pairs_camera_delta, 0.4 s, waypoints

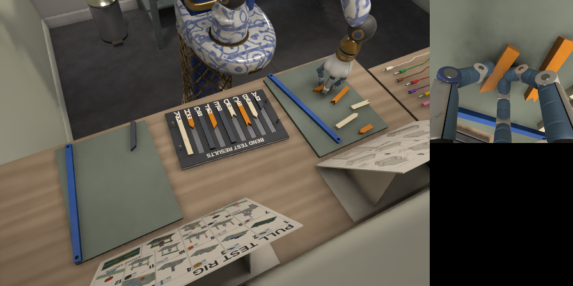R 404 -205 967, -4 48 88, 51 76 -39, 10, tips 0 -18 145, 6 8 141, -6 8 141. Base. Camera 751, 3 -50 -87

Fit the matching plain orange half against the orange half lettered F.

position x=+0 y=-1 z=-1 rotation rx=+0.0 ry=+0.0 rz=-0.2 grip=-10 thumb thumb_x=+0 thumb_y=+21 thumb_z=-11 index index_x=-15 index_y=-14 index_z=-13 middle middle_x=+15 middle_y=-14 middle_z=-13 | base forward=+0 left=+0 turn_left=+0.0
